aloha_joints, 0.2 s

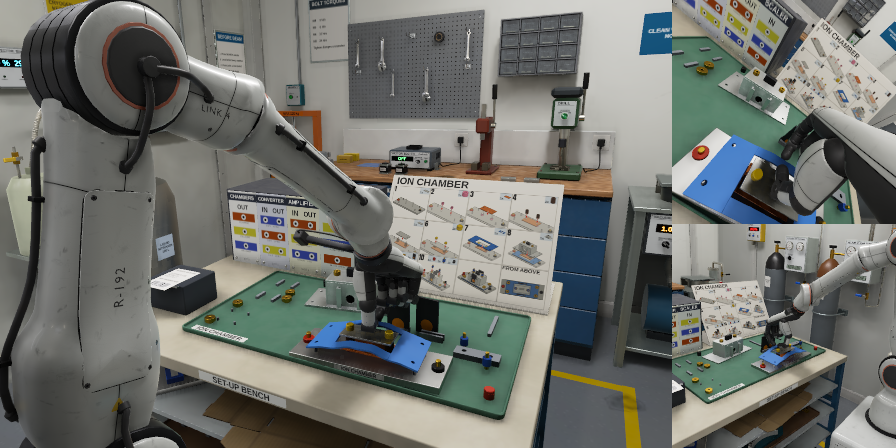R joints 13 4 121 14 23 -33, 608 -75 57, 0 0 -100, 100 -3 0, 3, tips 24 48 155, 26 81 157, 9 64 89, -14 60 80, -31 60 72. Torso joints 439. Base. Camera -169 -343 491, 88 40 -27, 40 -91 -3
[0.220, 0.070, 2.103, 0.239, 0.406, -0.578, 0.02, 0.024, 0.048, 0.155, 0.026, 0.081, 0.157, 0.009, 0.064, 0.089, -0.014, 0.060, 0.080, -0.031, 0.060, 0.072, 0.439, 0.000, 0.000, 0.000]

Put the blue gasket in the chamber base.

[0.224, 0.071, 2.104, 0.247, 0.406, -0.586, 0.00, 0.026, 0.056, 0.151, 0.027, 0.074, 0.154, 0.009, 0.064, 0.089, -0.015, 0.061, 0.079, -0.030, 0.059, 0.073, 0.439, 0.000, 0.000, 0.000]
